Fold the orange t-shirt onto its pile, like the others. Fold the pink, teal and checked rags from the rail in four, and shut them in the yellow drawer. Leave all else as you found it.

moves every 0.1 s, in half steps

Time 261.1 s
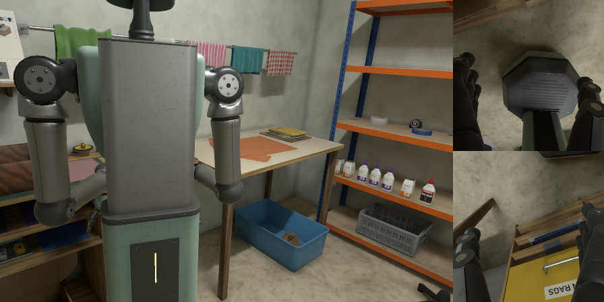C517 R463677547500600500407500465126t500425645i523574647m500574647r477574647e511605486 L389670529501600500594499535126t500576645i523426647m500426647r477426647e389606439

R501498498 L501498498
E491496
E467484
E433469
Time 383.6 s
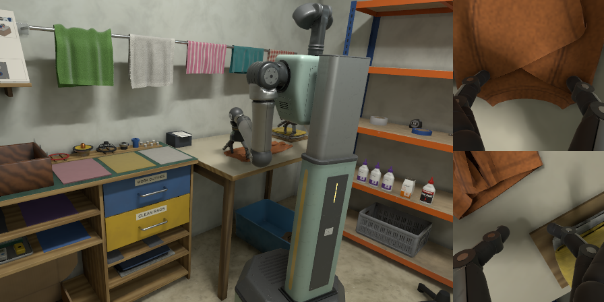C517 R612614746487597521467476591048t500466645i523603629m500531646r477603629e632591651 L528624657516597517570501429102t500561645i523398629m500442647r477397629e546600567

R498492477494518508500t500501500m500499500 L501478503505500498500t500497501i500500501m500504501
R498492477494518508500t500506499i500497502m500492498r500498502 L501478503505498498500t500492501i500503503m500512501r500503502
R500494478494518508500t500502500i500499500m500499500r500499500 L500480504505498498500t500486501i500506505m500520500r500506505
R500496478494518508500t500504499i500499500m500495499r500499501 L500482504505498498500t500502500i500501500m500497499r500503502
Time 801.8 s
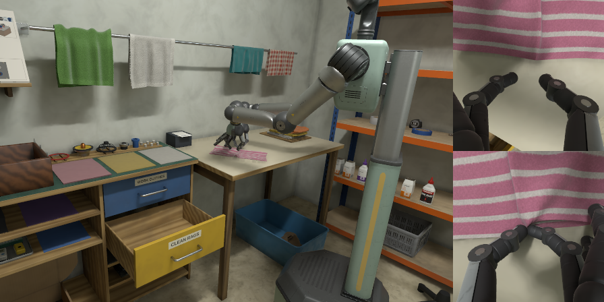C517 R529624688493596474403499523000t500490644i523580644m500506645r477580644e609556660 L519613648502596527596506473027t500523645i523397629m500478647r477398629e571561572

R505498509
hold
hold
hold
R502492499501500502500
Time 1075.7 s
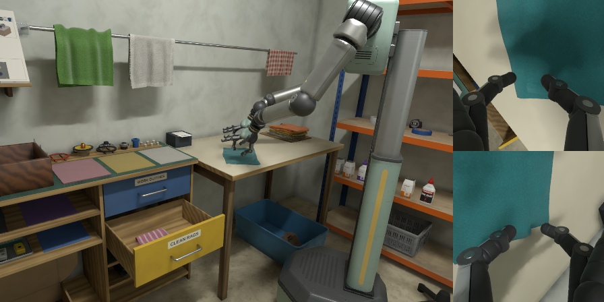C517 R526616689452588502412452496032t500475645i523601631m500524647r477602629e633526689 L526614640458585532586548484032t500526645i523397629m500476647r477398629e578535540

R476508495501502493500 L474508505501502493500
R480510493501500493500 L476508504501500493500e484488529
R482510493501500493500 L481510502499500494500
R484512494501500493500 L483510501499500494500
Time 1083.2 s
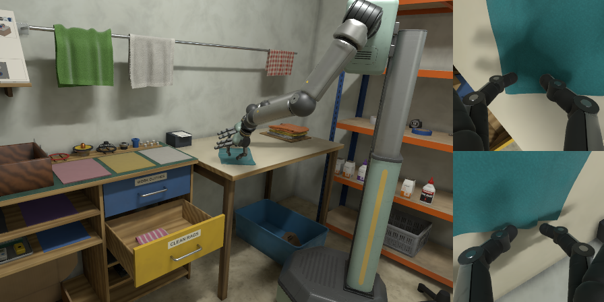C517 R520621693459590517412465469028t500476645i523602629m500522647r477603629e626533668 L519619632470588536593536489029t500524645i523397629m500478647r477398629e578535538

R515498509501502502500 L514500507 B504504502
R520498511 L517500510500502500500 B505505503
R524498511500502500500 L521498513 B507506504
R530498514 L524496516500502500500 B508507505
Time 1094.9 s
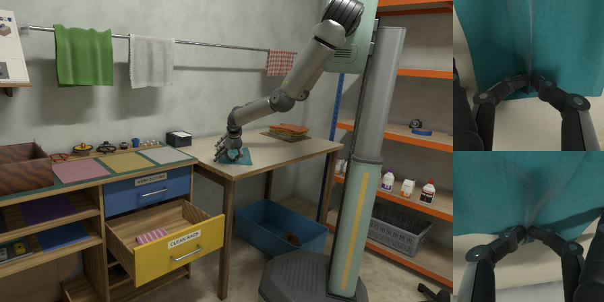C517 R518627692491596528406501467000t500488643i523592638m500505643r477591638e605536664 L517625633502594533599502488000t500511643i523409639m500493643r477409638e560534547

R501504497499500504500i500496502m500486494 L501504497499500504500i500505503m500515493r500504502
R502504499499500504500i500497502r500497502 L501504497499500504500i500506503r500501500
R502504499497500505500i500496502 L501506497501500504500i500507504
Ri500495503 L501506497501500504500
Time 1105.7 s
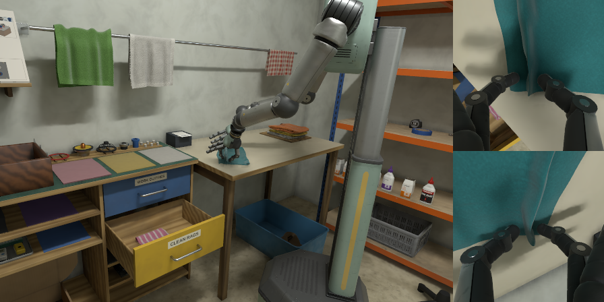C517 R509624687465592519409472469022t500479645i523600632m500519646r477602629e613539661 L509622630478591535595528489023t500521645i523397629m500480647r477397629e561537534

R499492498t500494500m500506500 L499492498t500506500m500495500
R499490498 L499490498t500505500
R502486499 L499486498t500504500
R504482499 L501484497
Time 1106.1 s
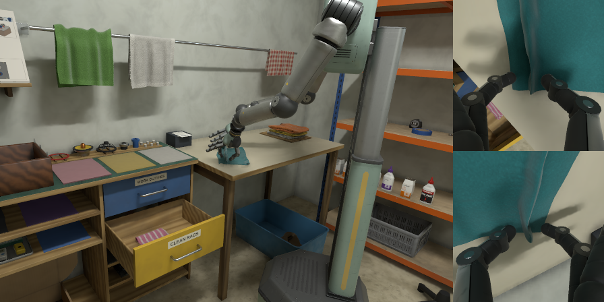C517 R509622687465592519409472469033t500474645i523600632m500524647r477602629e613539661 L509620630478591535595528489033t500526645i523397629m500476647r477397629e560537533

R504480499 L503480497
R506476498 L506476498
R506472498 L506472498
R506468498 L506470500
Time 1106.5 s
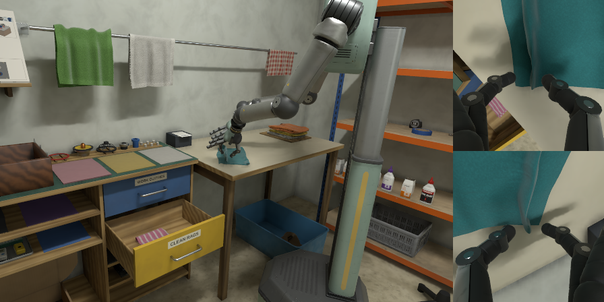C517 R509617687465592519409472469034t500473645i523600632m500525647r477602629e615540662 L510615630477591535595528489034t500527645i523397629m500475647r477397629e561538532

R506468500 L508470500
R506478498 L506478498
R504490499
L501496497
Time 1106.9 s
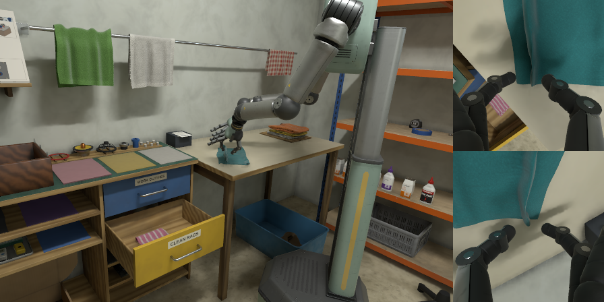C517 R510613687465592519409472469034t500473645i523600632m500525647r477602629e617540662 L511612630478591535595528489034t500527645i523397629m500475647r477397629e561538531

hold
hold
hold
R505494496498504501500 L500496500500502500500
R511492494496508501500 L499494503500506500500
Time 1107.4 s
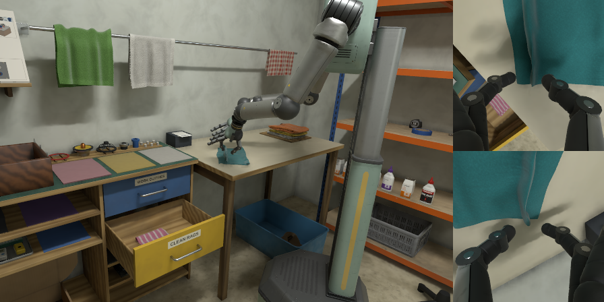C517 R511612687465592519409471471034t500473645i523600632m500525647r477602629e617540661 L510611630478591535595528488034t500527645i523397629m500475647r477397629e561538531

R514492491494512502500 L497492505500508500500
R518490492492516502500 L497490503500510500500
R518488492490518503500 L495488506501512502500
R518490492490518501500 L495488506501512502500
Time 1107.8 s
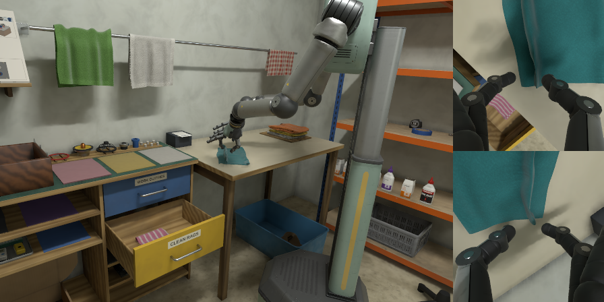C517 R514611686466592517407468484034t500473645i523600632m500525647r477602629e620542657 L509609632480591537594529480034t500527645i523397629m500475647r477397629e560537532

R520490490492516500500 L497490505500512500500
R518488490492516502500 L497490505500512500500
R518490492490518503500 L497490505500512500500
R518490492490518503500 L495490506500510500500
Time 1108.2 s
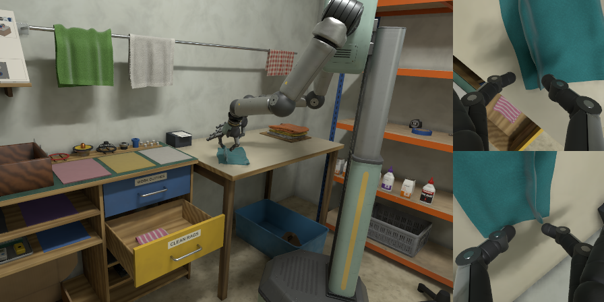C517 R518609684466593515406466498034t500473645i523600632m500525647r477602629e623544652 L509608633483591538592529472034t500527645i523397629m500475647r477397629e558536533

R518490490492516502500 L495488504500510500500
R518490492492516500500 L497488503500512500500
R518488492490518501500 L495490506500512500500
R518490490490518503500 L495490506500512500500
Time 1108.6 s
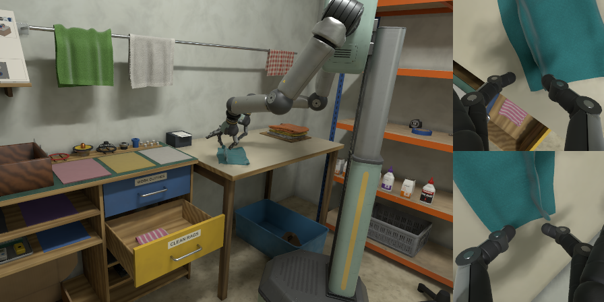C517 R521607683467594512407466511034t500473645i523600632m500525647r477602629e625545646 L508606634486591539589529465034t500527645i523397629m500475647r477397629e555535536

R518490490492516502500 L497490505501512502500
R518488492492516500500t500501500 L497490505501510502500t500499500
R518490492492516500500 L497490505500510500500
R518490492492518502500 L495488506500512500500
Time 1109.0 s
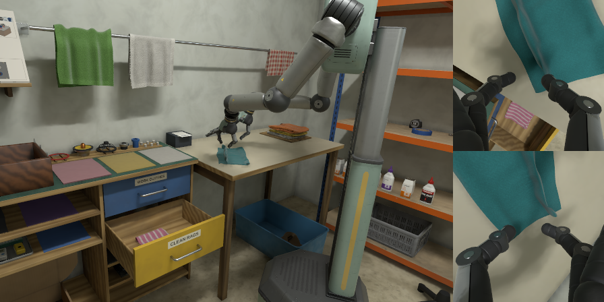C517 R525605681467594510410465526033t500474645i523600632m500525647r477602629e627546641 L507604636489591540585529457033t500526645i523397629m500475647r477397629e553533537

R518490490490518503500 L495488506500512500500
R518490490490518503500 L495490504500512500500
R520490490492516502500 L497490503500512500500e480484510
R518488492492516500500 L497490503500510500500
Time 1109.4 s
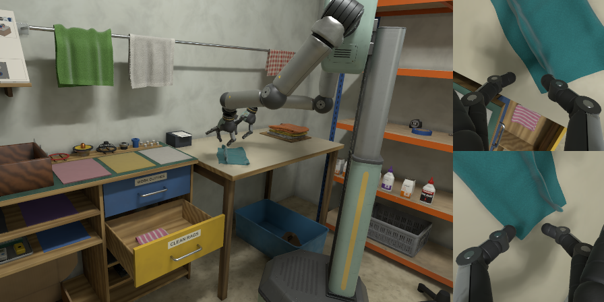C517 R528603679466594509414465539033t500474645i523600632m500525647r477602629e628546634 L506602637493591541581529450033t500526645i523397629m500475647r477397629e550530540

R518488492490518501500 L495490506500510500500
R518490490490518503500 L495490506500512500500
R520492490492516502500 L497488505501512502500
R518490492492516502500m500499500 L497488505501512502500m500501500
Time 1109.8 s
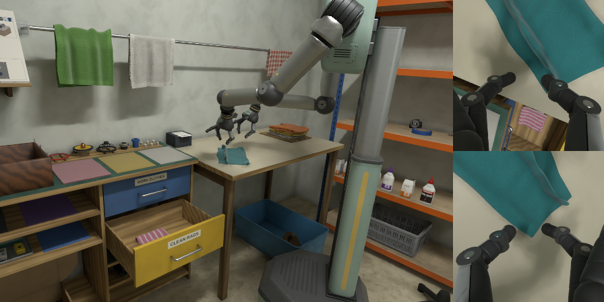C517 R532601677466594506422468553033t500474645i523600632m500525647r477602629e629546627 L504600639496591542576530442033t500526645i523397629m500475647r477397629e547528542

R517490493492516500500 L497490505498510501500
R517490493492514500500 L497490505498510501500
R513492494494510502500 L497494503500508500500
R509494495496508501500 L498494501
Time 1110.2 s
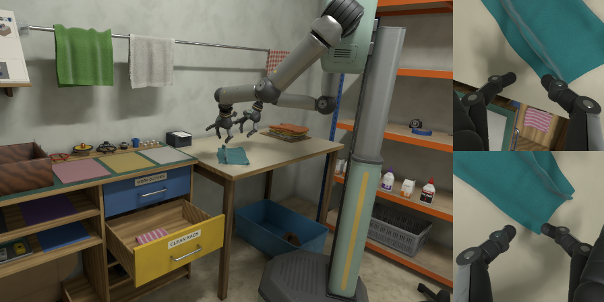C517 R535599676465594504427470562032t500474645i523600632m500524647r477602629e628545621 L503599640498591541572530437032t500526645i523397629m500476647r477397629e545525544

L502496499500502500500
L502496499
hold
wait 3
R501498497 L501498497
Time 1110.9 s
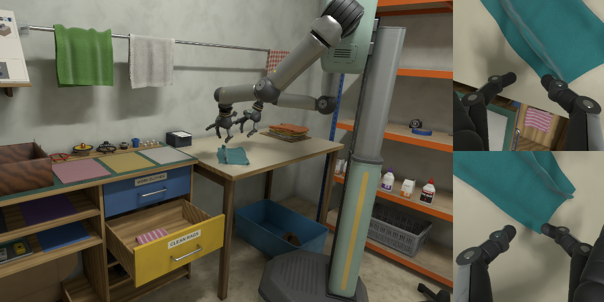C517 R535599676465594504428470563032t500474645i523600632m500524647r477602629e628545620 L503599640499591541572530437032t500526645i523397629m500476647r477397629e545525545

B500501499
R499498498 L501498496 B500501498
R497498497 L500498494500498500500 B500502496
R497498497500498500500 B500502496
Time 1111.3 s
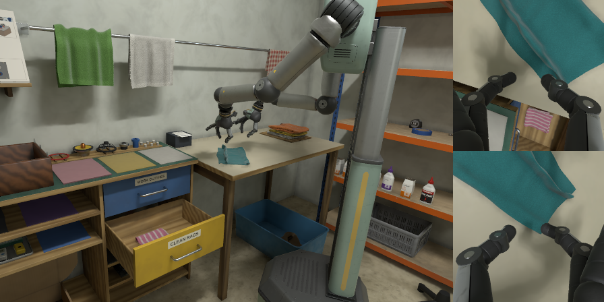C517 R535599676465594504429470563032t500474645i523600632m500524647r477602629e628545620 L504598640499591541572529437032t500526645i523397629m500476647r477397629e544525545

R497498497 L500498494500498500500 B501503495
R494498496500496500500 L498498492500498500500 B501503494
R492498496 L498498492500496500500 B500504493
R492498496501498502500 L497498492 B500505492
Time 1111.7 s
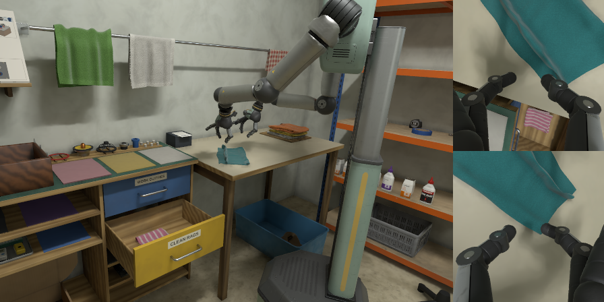C517 R535600676465594504428471563032t500474645i523600632m500524647r477602629e627545620 L503599640499591541572529437032t500526645i523397629m500476647r477397629e543525544

R494496496501496502500 L499498490500496500500 B501505492
R494496494500496500500 L497498491 B501505491
R490498495500496500500 L495500491500496500500 B500505490
R488500496500496500500 L495498491501496502500 B500506489
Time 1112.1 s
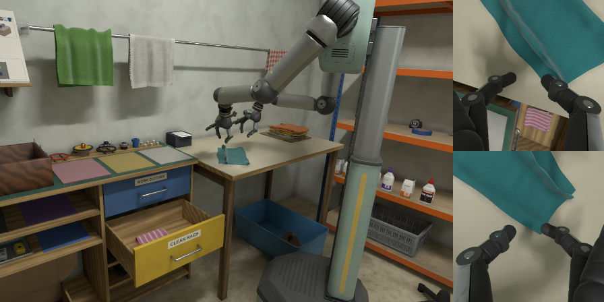C517 R535599676465594504428470563032t500474645i523600632m500524647r477602629e626545618 L503599640499591541572529437032t500526645i523397629m500476647r477397629e542526543

R490498495500494500500 L498496488501494502500 B501507488
R489496494500494500500 L498498488500494500500 B501508487
R486498492500494500500 L495498487500494500500 B501508486
R486498493500494500500 L494500485500494500500 B501508486
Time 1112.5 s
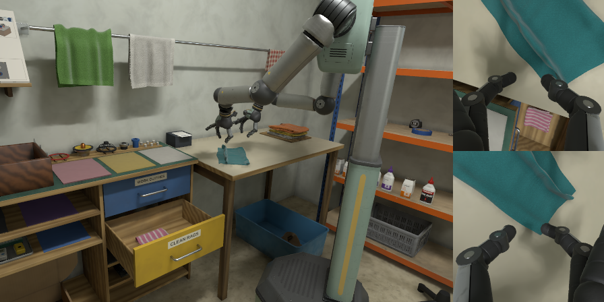C517 R535599676465594504428471563032t500474645i523600632m500524647r477602629e625545616 L503598640498591541572530437032t500526645i523397629m500476647r477397629e540527541

R487498495500494500500 L494498485500494500500 B501508485
R487498495500494500500 L494498487500494500500 B501509484
R486498493500494500500 L494498487500494500500 B501509484
R483498492501494502500 L493498485500494500500 B501509483
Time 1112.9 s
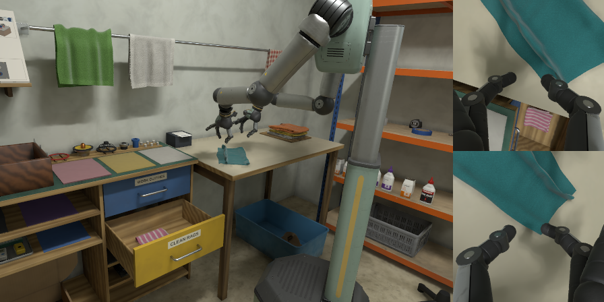C517 R535599676465594504428471563032t500474645i523600632m500524647r477602629e623545614 L503599640498591541572529437032t500526645i523397629m500476647r477397629e537528540

R483498492501492502500 L492498484500494500500 B502510482
R483498493500492500500 L492498484500492500500 B502511482
R480498492500492500500 L492498484500492500500 B501511481
R480498492500492500500 L491498482500492500500 B501511480
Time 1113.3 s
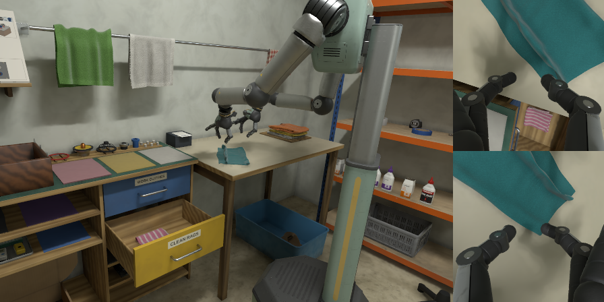C517 R535600676465594504428470563032t500474645i523600632m500524647r477602629e621545612 L503599640499591541572529437032t500526645i523397629m500476647r477397629e534529538

R482498492500492500500 L493498483501492502500 B502511480
R482498492500492500500 L493498483500492500500 B502511480
R479498492500492500500 L490498483500492500500 B501512479
R479498492500492500500 L490498483500490500500 B501512478
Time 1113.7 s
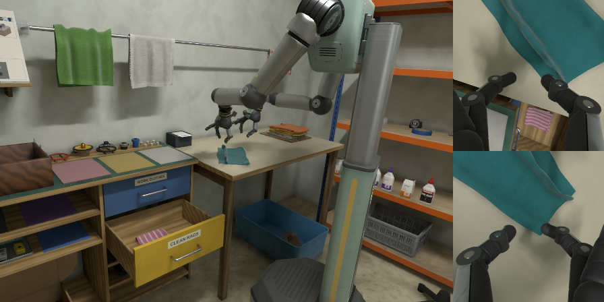C517 R535599676465594504428471563032t500474645i523600632m500524647r477602629e619544610 L503599640498591541572529437032t500526645i523397629m500476647r477397629e530531536

R479498489500490500500 L492498479500490500500 B502513477
R479496490500490500500 L491498479500492500500 B502513477
R477496491501492502500 L489500481500492500500 B501513477
R477498492500492500500 L489498481500490500500 B501513477
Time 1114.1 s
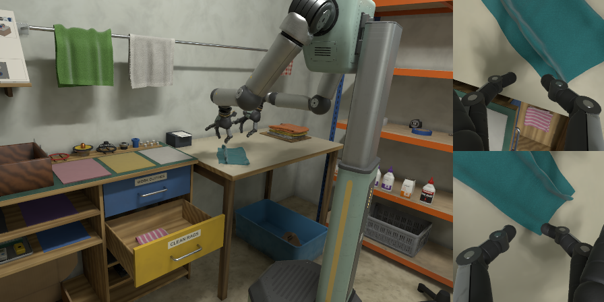C517 R535599675465594504428470563032t500474645i523600632m500524647r477602629e617544608 L503599640498591541572529437032t500526645i523397629m500476647r477397629e526532534

R479498491500490500500 L491498481501490502500 B502513477
R476498491500490500500 L490498480501490502500 B502513476
R477500490500490500500 L488500479500490500500 B502513476
R477498491501490502500 L489498480500490500500 B502514475
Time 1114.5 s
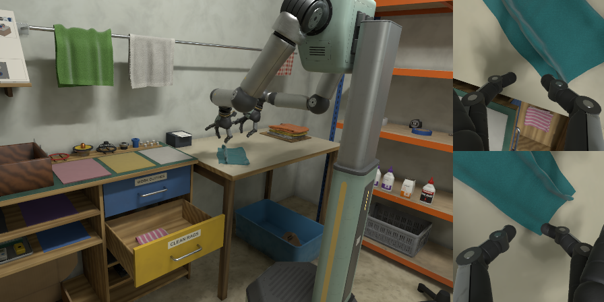C517 R535599676465594504428470563032t500474645i523600632m500524647r477602629e614543606 L503599640498591541572530438032t500526645i523397629m500476647r477397629e521534533

R475498489501490502500 L490498479500490500500 B502514475
R475498490500490500500 L491498478500490500500 B502514475
R476496492500490500500 L490498477500490500500e494502484 B502514475
R475496491500490500500 L489498480500490500500 B502514475
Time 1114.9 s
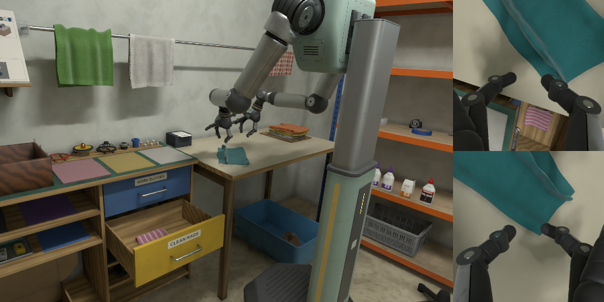C517 R535599676465594505428470563032t500474645i523600632m500524647r477602629e612542604 L503598640498591541572530438032t500526645i523397629m500476647r477397629e516535531

R476498490499490501500 L489498480500490500500 B502514475
R476498490499490501500 L490498479500490500500 B502514474
R476498491500490500500 L489498479500490500500 B502514474
R475498489500488500500 L489498479500490500500 B501514475
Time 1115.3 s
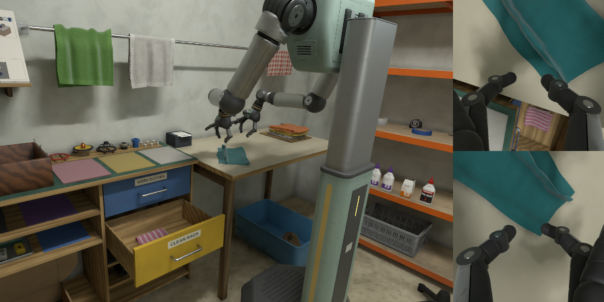C517 R535599676465594504428471563032t500474645i523600632m500524647r477602629e609541602 L503598640498591541572529437032t500526645i523397629m500476647r477397629e510536531

R477498490500488500500 L489498480500490500500 B501515475
R475498489502490501500 L490498478502490501500 B502514475
R475498490502490501500 L489498478500490500500 B502514475
R476498492500490500500 L490500480500490500500 B502514476
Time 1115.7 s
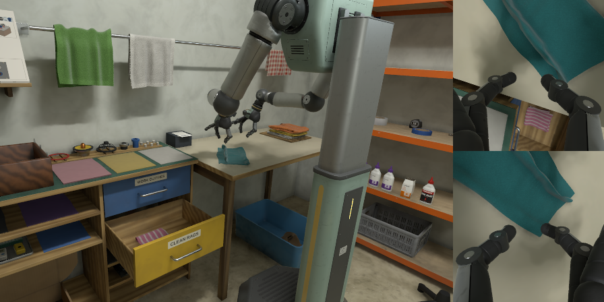C517 R534599675465594504428470562032t500474645i523600632m500524647r477602629e606540600 L503598639498591541572529438032t500526645i523397629m500476647r477397629e505537529

R476498492500490500500 L490498483500490500500 B502514475
R478498489500490500500 L491500479500490500500 B502513476
R478498490500490500500 L489498480500490500500 B502514476
R478496490499492502500 L490498479499490502500 B502514476
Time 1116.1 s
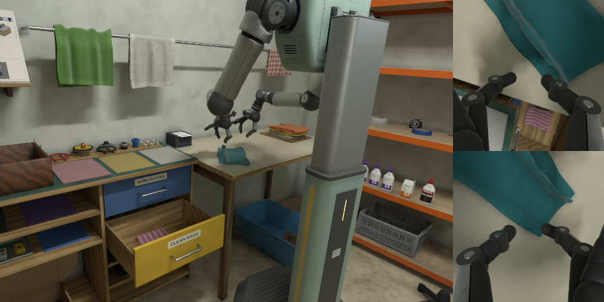C517 R534599675465594504428470562032t500474645i523600632m500524647r477602629e603538599 L502598639498591541573529438032t500526645i523397629m500476647r477397629e499538529

R477496492500492500500 L491498480500492500500 B502513476
R477498491500490500500 L491498480500492500500 B501513477
R479498492500490500500 L491498483500490500500 B501513477
R480498491500490500500 L490498481500490500500 B502512477
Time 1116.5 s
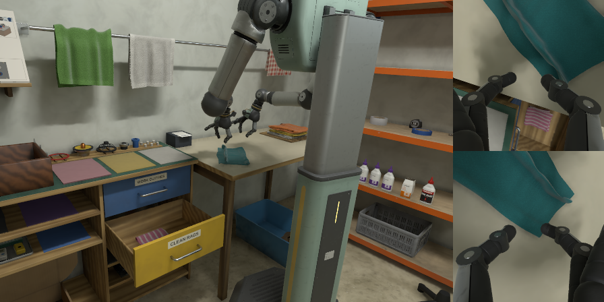C517 R534599675465594504428471562032t500474645i523600632m500524647r477602629e601537598 L503599639498591541572529437032t500526645i523397629m500476647r477397629e494539529

R480498491502492501500 L490498481502490501500 B502512478
R480500492499492502500 L493498483501492503500 B501512479
R480498490500492500500 L494500481499492502500 B501512479
R482496491500492500500 L491498482500492500500 B502512479
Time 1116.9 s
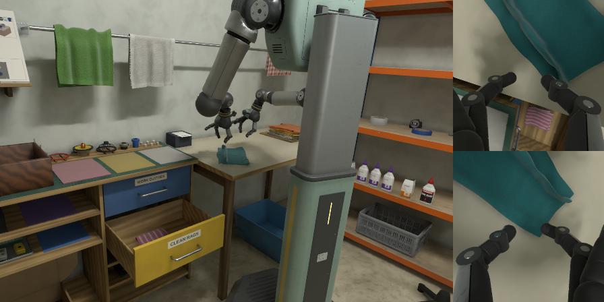C517 R534599675465594504428470563032t500474645i523600632m500524647r477602629e599536596 L503598639498591541572530438032t500526645i523397629m500476647r477397629e489539529

R482498492500492500500 L490498482500492500500 B502511480
R481498494500492500500 L493498486500492500500 B501511481
R483498493500492500500 L495498487500492500500 B501510482
R484498491501492503500 L493498484500492500500e493496491 B501510481
